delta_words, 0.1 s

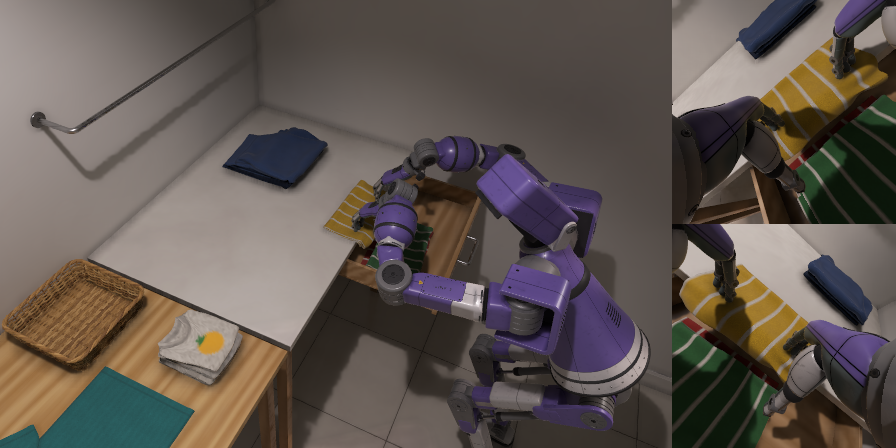R 259 1188 1382, 12 99 -5, -95 13 28, 89, tips 15 -6 124, 21 99 125, 4 98 125, -13 100 122. L 188 1188 1232, 12 99 -5, 83 -13 -54, 90, tips 15 6 124, 21 -99 126, 4 -100 125, -13 -100 122. Base. Camera 2032, 4 69 72, 100 -5 0

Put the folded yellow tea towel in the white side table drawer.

R right 2 down 1 near 1 tipaway 0 close 1t500500500i500500500m500500501r500500500 L right 2 down 1 tipaway 0 close 1t500500500m500502500r500500500 B500500500
